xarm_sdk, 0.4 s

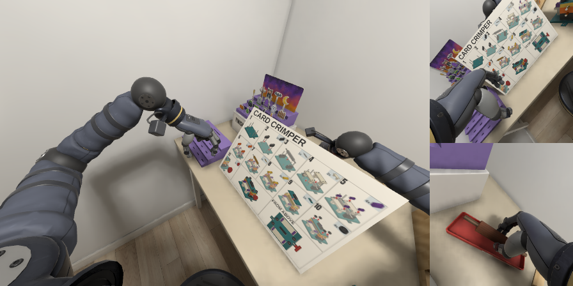R 611 -281 66, 4 9 -100, 92 -38 0, 21, tips 16 28 124, 25 64 125, 6 64 125, -10 43 56, -22 42 51. L 433 142 191, 0 0 -100, -44 90 0, 60, tips 15 -9 124, 24 -84 125, 6 -84 125, -10 -40 66, -22 -39 60. Base. Camera 132 20 521, 72 18 -67, 25 -97 0
right.set_servo_cartesian([611.0, -280.7, 66.2, 179.9, -5.7, 67.4])
right.set_gripper_position(185)
right.move_thumb(15.7, 28.2, 124.2)
right.move_index(24.5, 64.1, 125.4)
right.move_middle(6.1, 64.2, 125.4)
right.move_ring(-10.5, 42.8, 56.0)
right.move_little(-22.2, 42.0, 50.7)
left.set_servo_cartesian([432.7, 141.8, 190.8, 179.8, -0.2, -153.7])
left.set_gripper_position(533)
left.move_thumb(15.1, -9.1, 124.1)
left.move_index(24.0, -84.3, 125.3)
left.move_middle(6.4, -84.3, 125.3)
left.move_ring(-10.1, -40.0, 66.1)
left.move_little(-21.6, -39.4, 59.6)
base.move(0.0, 0.0, 0.0)

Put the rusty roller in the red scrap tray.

right.set_servo_cartesian([611.1, -280.6, 60.8, 179.8, -5.7, 67.4])
right.set_gripper_position(56)
right.move_thumb(19.3, 59.7, 112.0)
right.move_index(21.7, 47.5, 119.5)
right.move_middle(5.4, 49.1, 118.6)
right.move_ring(-10.7, 43.0, 55.9)
right.move_little(-21.8, 42.0, 50.6)
left.set_servo_cartesian([432.3, 142.1, 190.8, 179.8, -0.2, -153.7])
left.set_gripper_position(531)
left.move_thumb(15.5, -9.1, 124.3)
left.move_index(23.9, -83.9, 125.3)
left.move_middle(6.4, -84.5, 125.3)
left.move_ring(-10.2, -39.9, 66.1)
left.move_little(-21.7, -39.6, 59.2)
